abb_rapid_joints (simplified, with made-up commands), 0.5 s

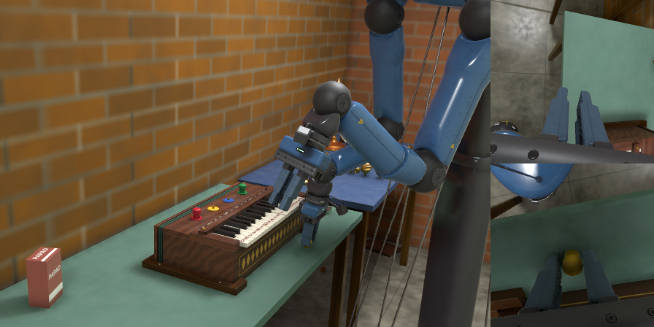R joints -24 -20 101 -7 -78 70, 299 -146 25, 9 -9 -99, 70 71 0, 30. L joints 10 15 114 0 -101 -150, 576 305 322, 46 8 -88, 58 -78 23, 15. Torso joints 785. Base. Camera 946 1241 677, -29 -92 -27, -96 29 4
T_ROB_R: MoveAbsJ [-24.1,-20.0,100.6,-6.9,-78.0,70.2], v10, fine, tool0;
T_ROB_R: g_MoveTo 30.0;
T_ROB_L: MoveAbsJ [10.2,15.0,114.1,0.0,-101.1,-150.3], v10, fine, tool0;
T_ROB_L: g_MoveTo 14.5;
Set_torso [784.7];
Set_base [0.0,0.0,0.0];

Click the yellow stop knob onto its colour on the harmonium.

T_ROB_R: MoveAbsJ [-24.1,-20.7,104.0,-6.8,-80.7,69.8], v30, fine, tool0;
T_ROB_R: g_MoveTo 0.0;
T_ROB_L: MoveAbsJ [10.2,15.0,114.2,0.0,-101.1,-150.3], v10, fine, tool0;
Set_base [0.2,0.0,0.0];
